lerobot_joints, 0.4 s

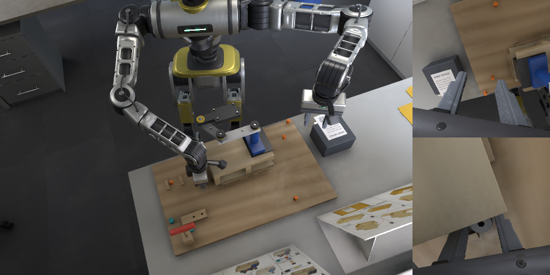R joints 76 6 -102 63 -97 72 -40, 491 -5 35, 0 0 -100, 98 18 0, 36. L joints 108 68 -94 97 98 -101 20, 430 365 302, 1 0 -100, -17 -98 0, 42. Torso joints 440. Base. Camera 980 135 1109, -53 -10 -84, -3 99 -10
{"right_j1.pos": 75.6, "right_j2.pos": 5.7, "right_j3.pos": -101.7, "right_j4.pos": 63.3, "right_j5.pos": -97.4, "right_j6.pos": 71.8, "right_j7.pos": -40.1, "right_grip.pos": 33, "left_j1.pos": 107.8, "left_j2.pos": 67.8, "left_j3.pos": -94.4, "left_j4.pos": 97.3, "left_j5.pos": 98.2, "left_j6.pos": -100.8, "left_j7.pos": 20.1, "left_grip.pos": 38, "t1.pos": 439.7, "forward.pos": 0.0, "left.pos": 0.0, "turn_left.pos": 0.0}

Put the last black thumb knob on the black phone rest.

{"right_j1.pos": 75.6, "right_j2.pos": 5.7, "right_j3.pos": -101.7, "right_j4.pos": 63.3, "right_j5.pos": -97.4, "right_j6.pos": 71.8, "right_j7.pos": -40.1, "right_grip.pos": 26, "left_j1.pos": 107.8, "left_j2.pos": 67.8, "left_j3.pos": -94.4, "left_j4.pos": 97.3, "left_j5.pos": 98.2, "left_j6.pos": -100.8, "left_j7.pos": 20.1, "left_grip.pos": 38, "t1.pos": 439.7, "forward.pos": 0.0, "left.pos": 0.0, "turn_left.pos": 0.0}
